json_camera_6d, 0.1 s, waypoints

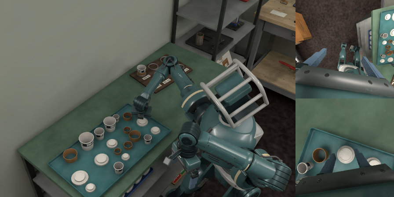R -30 103 1914, 4 38 92, 99 12 -9, 58. L 127 265 1188, -3 74 67, -44 -61 65, 110. Base. Camera 1422, 2 -74 -67
{"right": {"position": [-0.030, 0.103, 1.914], "rotation": [0.146, -0.916, 0.373, 0.989, 0.122, -0.090], "gripper": 0.058}, "left": {"position": [0.127, 0.265, 1.188], "rotation": [-0.897, 0.281, -0.341, -0.441, -0.614, 0.655], "gripper": 0.110}, "base": [0.000, 0.000, 0.000]}

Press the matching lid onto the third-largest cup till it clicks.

{"right": {"position": [-0.031, 0.105, 1.918], "rotation": [0.146, -0.916, 0.373, 0.989, 0.121, -0.090], "gripper": 0.058}, "left": {"position": [0.126, 0.265, 1.188], "rotation": [-0.897, 0.281, -0.341, -0.441, -0.614, 0.655], "gripper": 0.110}, "base": [0.000, 0.000, 0.001]}
